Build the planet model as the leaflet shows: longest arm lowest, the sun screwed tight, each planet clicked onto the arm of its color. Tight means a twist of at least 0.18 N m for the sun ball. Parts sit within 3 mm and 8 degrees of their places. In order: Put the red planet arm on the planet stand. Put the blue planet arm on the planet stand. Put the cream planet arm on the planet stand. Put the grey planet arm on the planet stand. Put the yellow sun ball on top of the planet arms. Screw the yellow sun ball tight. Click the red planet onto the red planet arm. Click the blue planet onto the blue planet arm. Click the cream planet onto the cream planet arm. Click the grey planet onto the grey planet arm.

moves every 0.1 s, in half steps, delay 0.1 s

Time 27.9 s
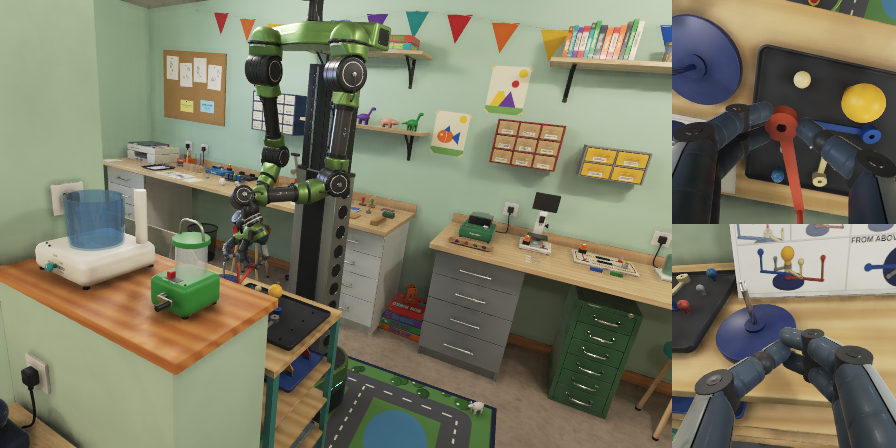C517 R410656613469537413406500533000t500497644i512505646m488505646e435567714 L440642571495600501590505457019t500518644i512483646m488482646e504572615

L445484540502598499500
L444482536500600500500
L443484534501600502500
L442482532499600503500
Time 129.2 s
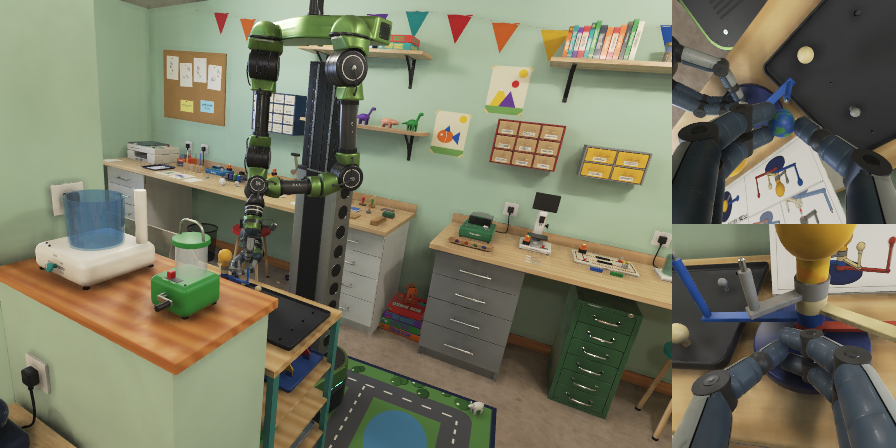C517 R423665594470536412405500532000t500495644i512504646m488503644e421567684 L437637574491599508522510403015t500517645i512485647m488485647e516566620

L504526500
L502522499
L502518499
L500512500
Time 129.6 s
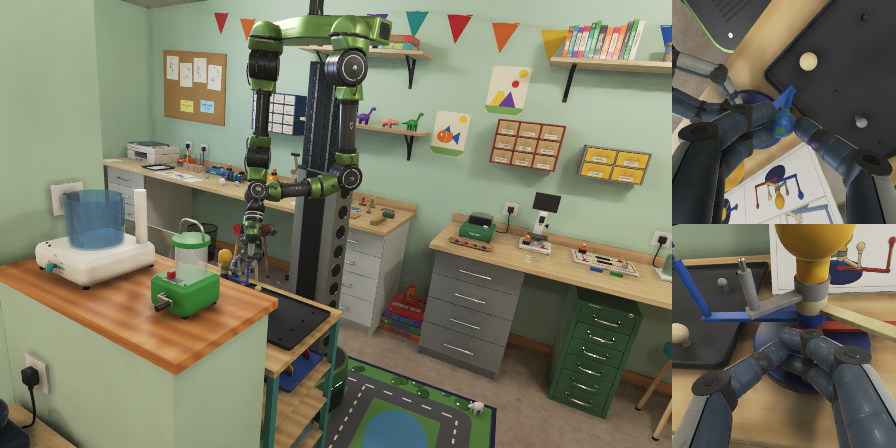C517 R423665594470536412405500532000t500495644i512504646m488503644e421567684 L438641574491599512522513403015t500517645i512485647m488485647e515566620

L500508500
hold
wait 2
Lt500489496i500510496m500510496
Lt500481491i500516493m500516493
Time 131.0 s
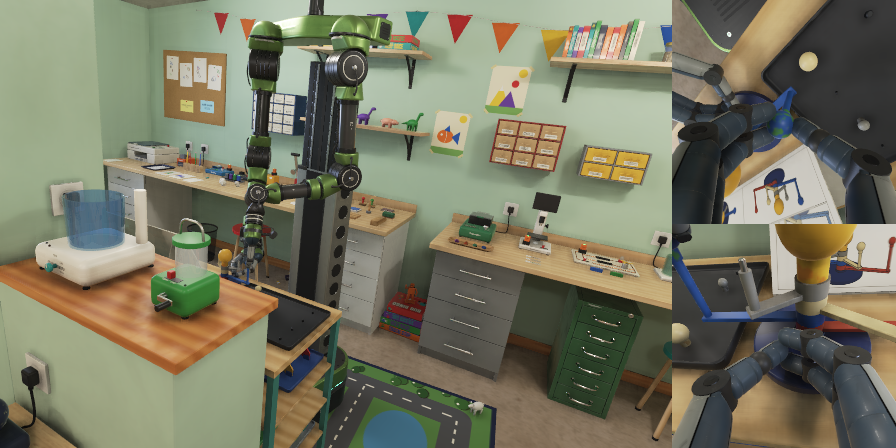C517 R423665594470536412405500532000t500495644i512504646m488503645e421566683 L437643574491599511522513403012t500514644i512485646m488485646e514566620

L503514501
L503508501
Rt500501499 L503502501
L503498501
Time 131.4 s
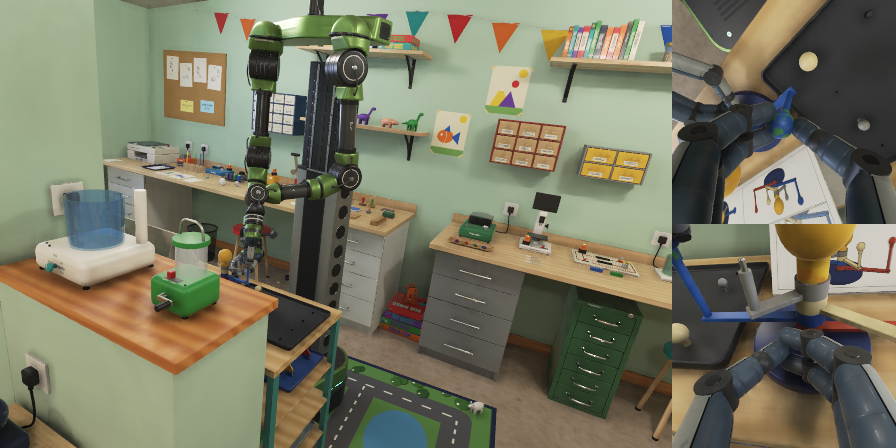C517 R423665594470536412405500532000t500495645i512504646m488503644e421567684 L437643574491599512522513403012t500514644i512485646m488486646e514566620

L503496501
L502496499t500477489i500519492
L502496499
Rm500502502
hold
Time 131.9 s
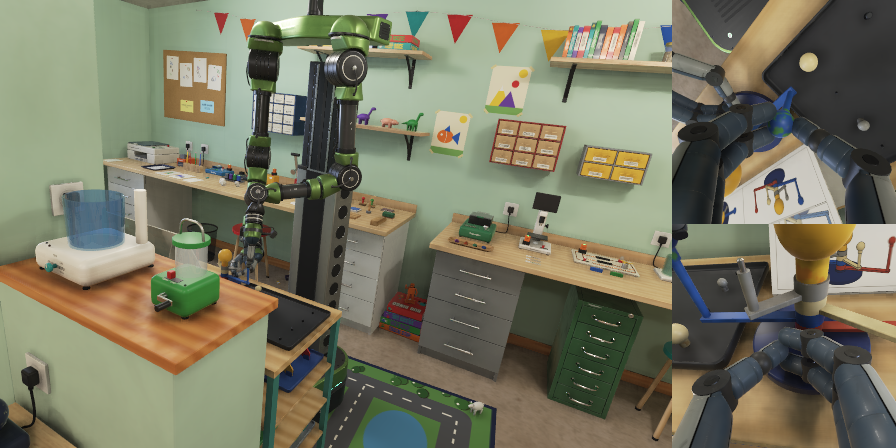C517 R423665594470536412405500532000t500495644i512504646m488503644e421567684 L437643574491599512522513403012t500514644i512485646m488485646e515566620

hold
Lt500488495i500510496m500510496
Lt500501500i500501500m500501500
Lt500502500i500499500m500499500
Lt500502500i500497500m500497500
Lt500503500i500496500m500496500
Lt500504500i500495500m500494500
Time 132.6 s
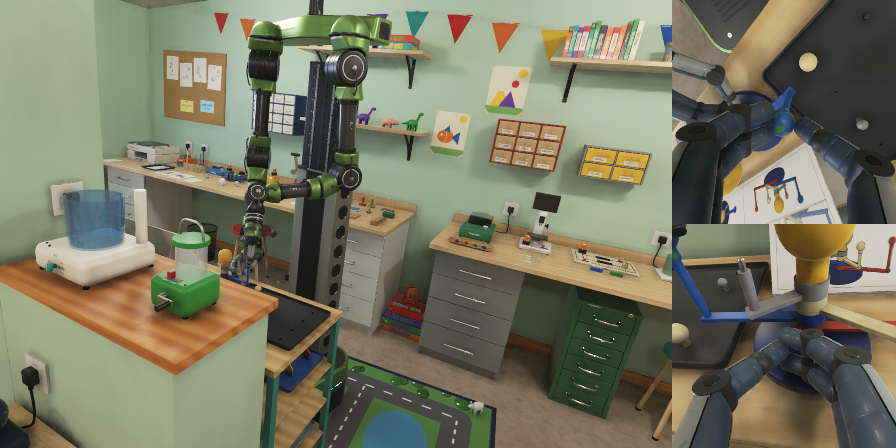C517 R423665594470536412405500532000t500495644i512504646m488503644e421567684 L438642574491599511522513403017t500517645i512483646m488483647e515566620

L500502500t500505501
hold
Lm500499500
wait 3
L500492500
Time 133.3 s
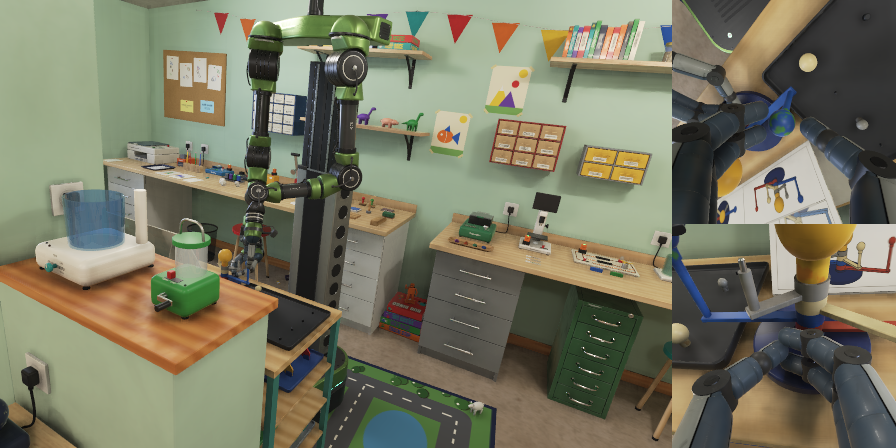C517 R423665594470536412405500532000t500495644i512504646m488503644e421567684 L438642574491599512522513403027t500522646i512479647m488478647e515566620

Rt500501500 L500472500
L516450496497494499500
L545434491495486498500
L561462487493482499500
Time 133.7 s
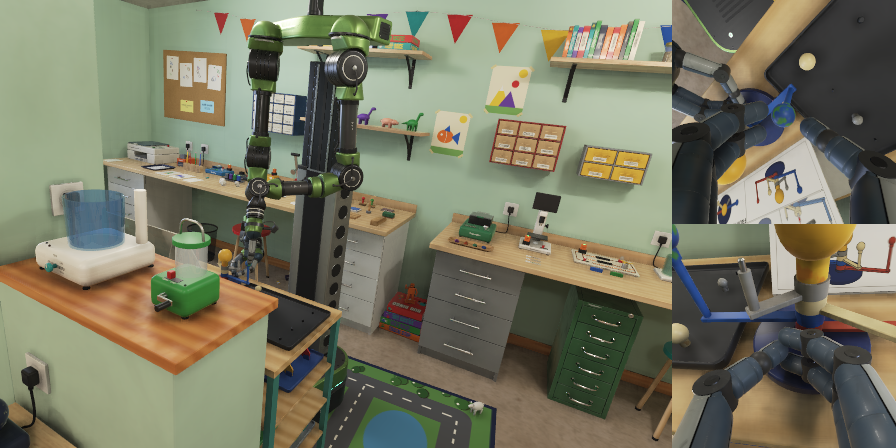C517 R423665594470536412405500532000t500495645i512504646m488503644e421567684 L439636574491599511523512404027t500522646i512479647m488478647e516566621

Rt500501499 L556522489493484499500
L536580491496490500500
L518612495
Rm500502501 L505610497
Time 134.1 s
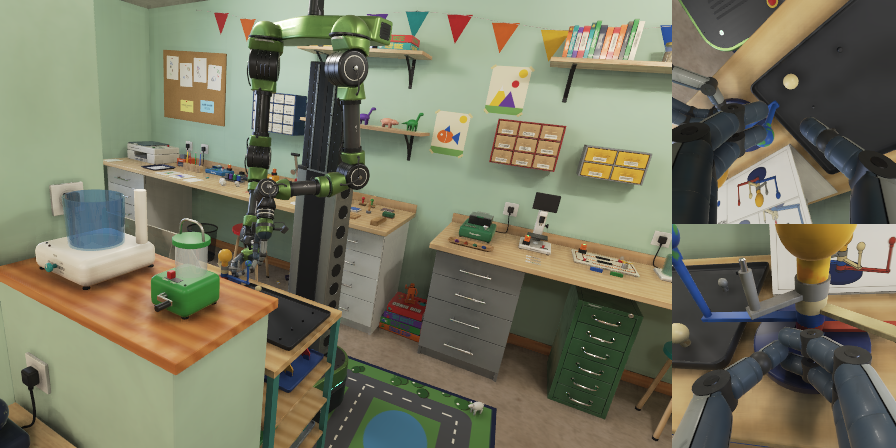C517 R423665594470536412405500532000t500495644i512504646m488503645e421567684 L447640572490599506531509405027t500522646i512479647m488478647e522565624

L500592500
L498564501
L501536502
hold
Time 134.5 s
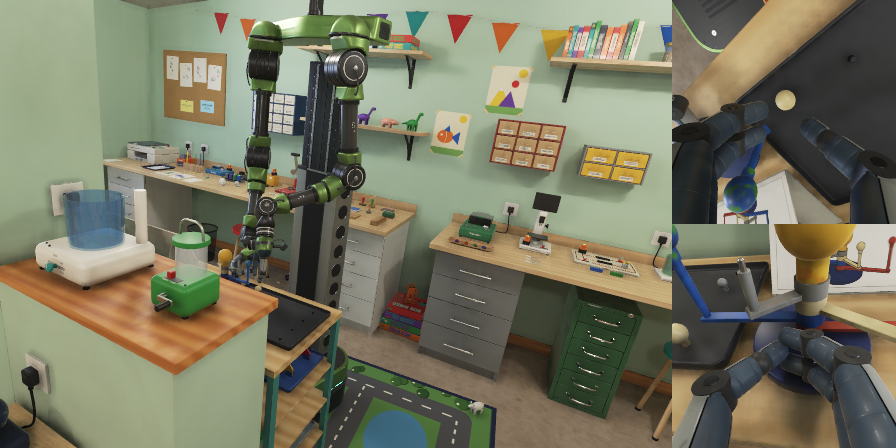C517 R423665594470536412405500532000t500495644i512504646m488503644e421567684 L448654572490599506532509406027t500522646i512479647m488478647e518565622

hold
hold
L500516500
L500528500
L500542500
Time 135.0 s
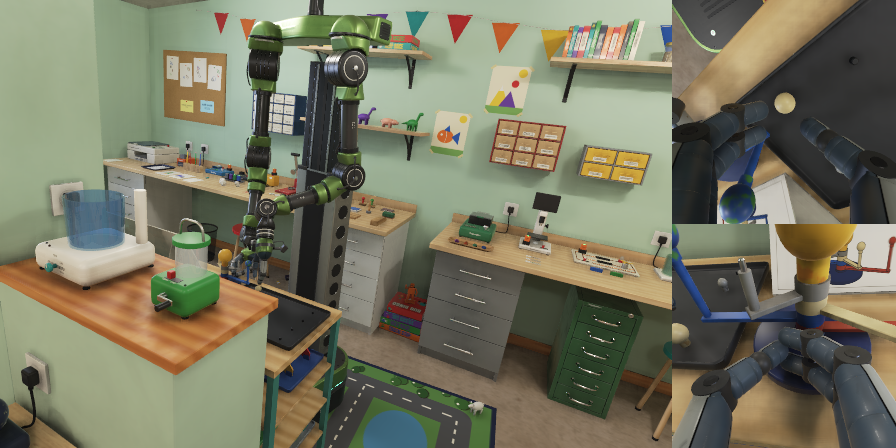C517 R423665594470536412405500532000t500495644i512504646m488503644e421567684 L448655572490599506532509406027t500522646i512479647m488478647e518565622

L500548500
L501546502
L501538502
L500524500
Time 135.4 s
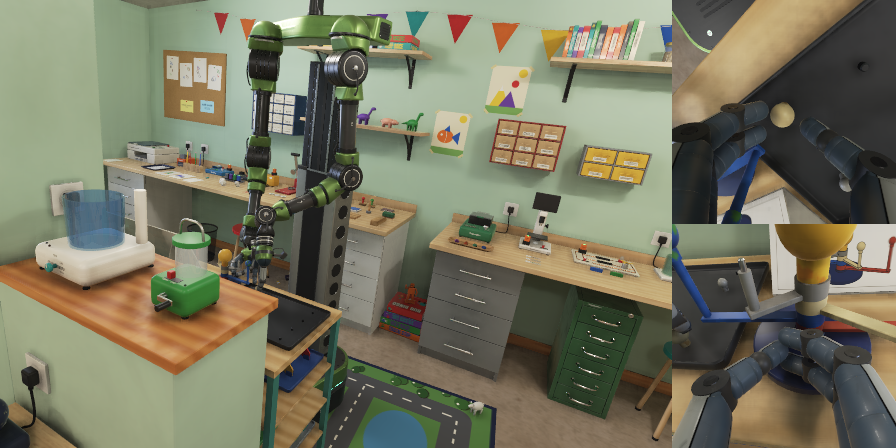C517 R423665594470536412405500532000t500495644i512504646m488503644e421567684 L448662572490599506532509406027t500522646i512479647m488478647e515566621

hold
hold
hold
Lt500496500i500504500m500505500
Lt500495500i500505500m500506500
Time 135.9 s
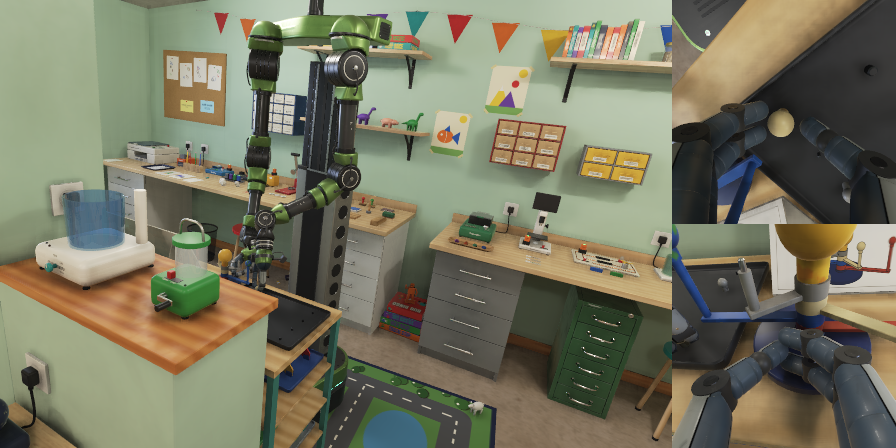C517 R423665594470536412405500532000t500495644i512504646m488503644e421567684 L448665572490599506532509406027t500522646i512479647m488478647e514566620

Lt500495500i500505500
Lt500495500i500505500m500506500
Lt500495500i500505500m500506500
Lt500497500i500505500m500506500
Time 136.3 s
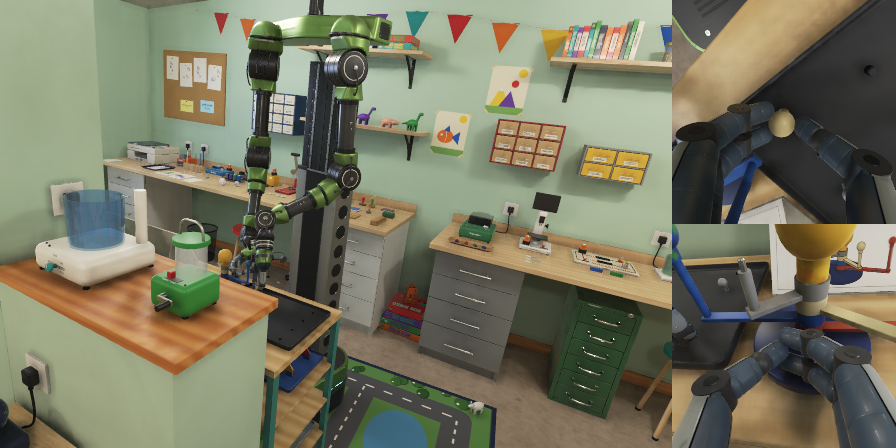C517 R423665594470536412405500532000t500495644i512504646m488503644e421567684 L448665572490599506532509406016t500517646i512484647m488484647e514566620

Lt500497499i500502499m500503499
Lt500494497i500504498m500505497
L500500500
L500486500t500493497i500506498m500506497
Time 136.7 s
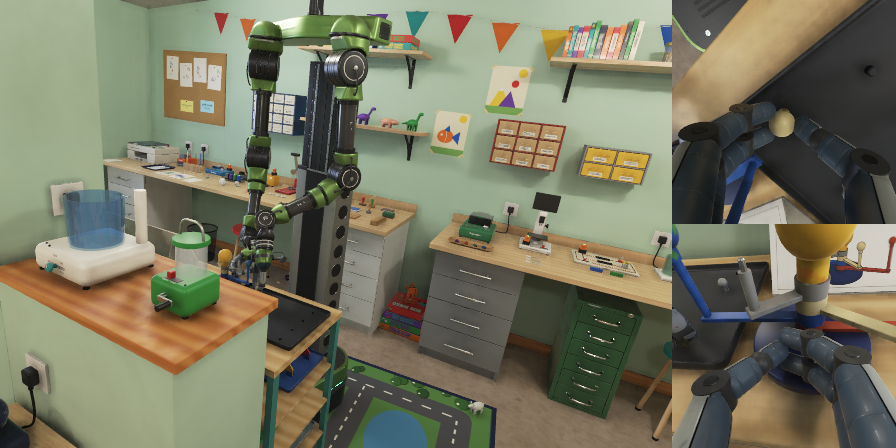C517 R423665594470536412405500532000t500495644i512504646m488503644e421567684 L448665572490599506532509406014t500516645i512484647m488485647e514566620

L500464500m500507498
L499430503
L497400506
R498514508 L489376518500504500500
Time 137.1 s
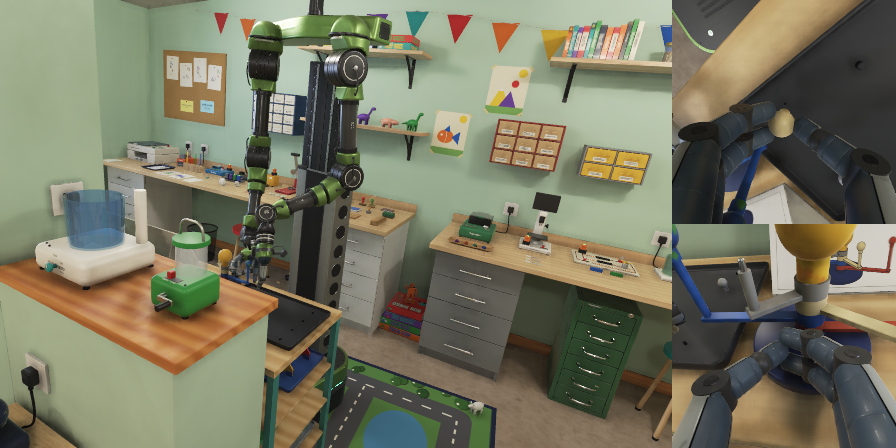C517 R423665594470536412405500532000t500495644i512504646m488503644e421567684 L448657573490599506532509406013t500516645i512485647m488485647e516566621

L484368532500508500500
R498512508 L473376559502514499500
R499510507m500502502 L460394584502520499500
L446426608502528499500
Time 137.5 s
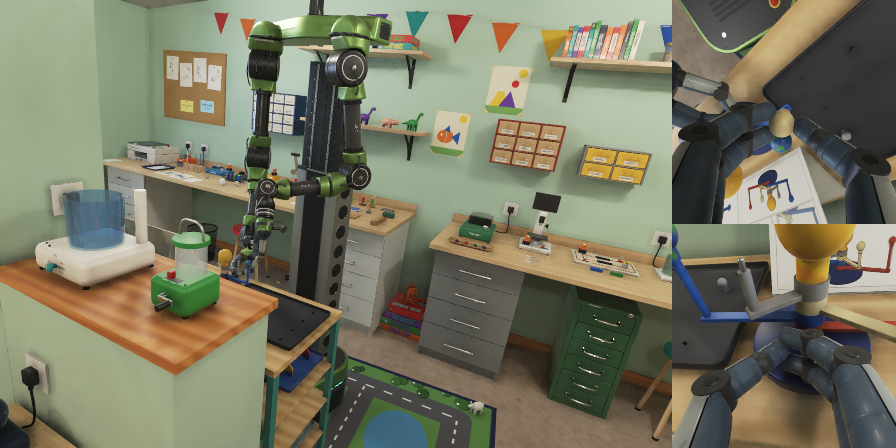C517 R423665594470536412405500532000t500495644i512504646m488503644e421567684 L445636579490599506527509404013t500516645i512485647m488485647e524564623

L429454620502534499500
L408472611502538499500
L387480593502540499500
L368484562502542499500
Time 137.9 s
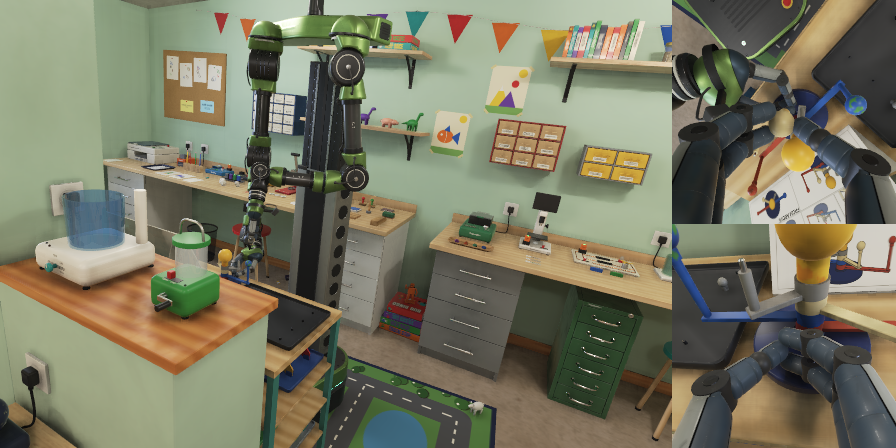C517 R423665594470537412405500532000t500495644i512504646m488503645e421567685 L433627597492599508508508401013t500516645i512485647m488485647e523565617

L357492536503540501500
L368516514501534502500
L393544505501526502500
L432560501501518502500
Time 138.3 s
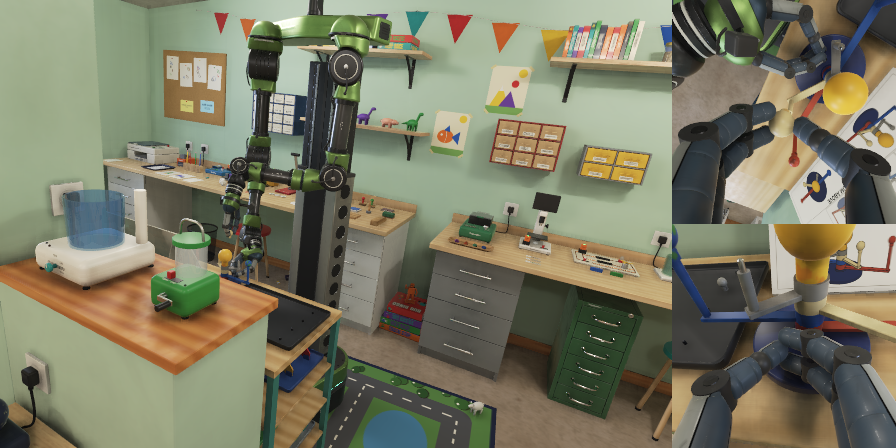C517 R423665594470537412405500532000t500495644i512504646m488502645e421567685 L410627603495599509486509401013t500516645i512485647m488485647e504567615

L466558501
L490540499
hold
L500508500
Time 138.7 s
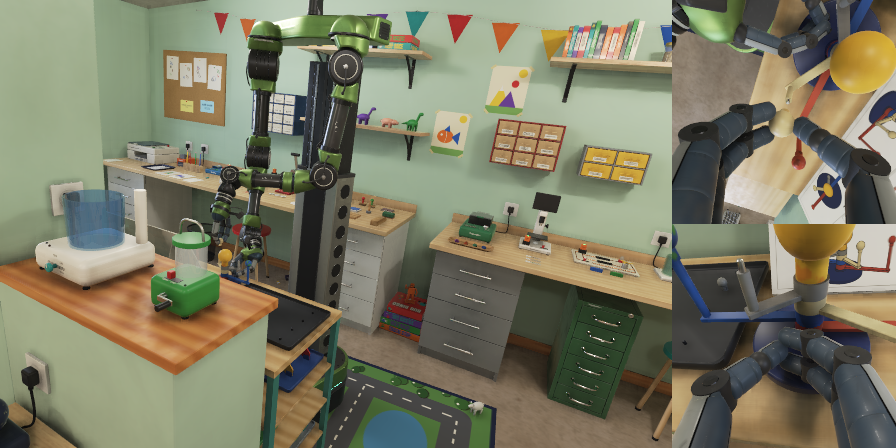C517 R423665594470537412405500532000t500495644i512504646m488503645e421567685 L404635603495599510480509402013t500516645i512485647m488485647e495566615

hold
L501504502
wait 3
L503502501
hold
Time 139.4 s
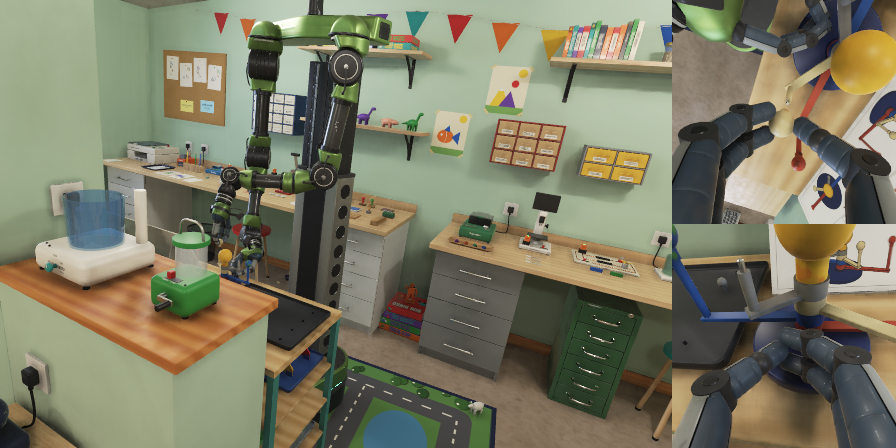C517 R423665594470537412405500532000t500495644i512504646m488503645e421567685 L404636603495599510480509402013t500516645i512485647m488485647e495566615

hold
L501502502
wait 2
L501516497504500500500
L500528496507500501500
L500532496
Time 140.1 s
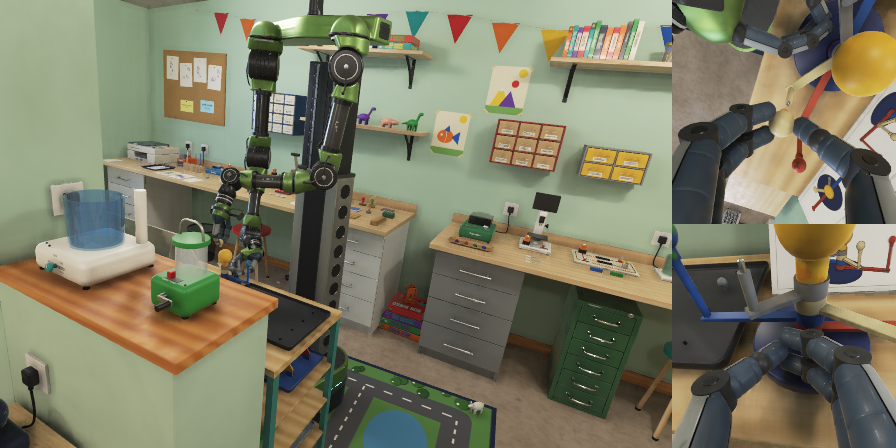C517 R423665594470537412405500532000t500495644i512504646m488503645e421567685 L404637603495599512481510402013t500516645i512485647m488485647e495566615

L501526497
L502520499
L502518499
Lt500494499i500506498
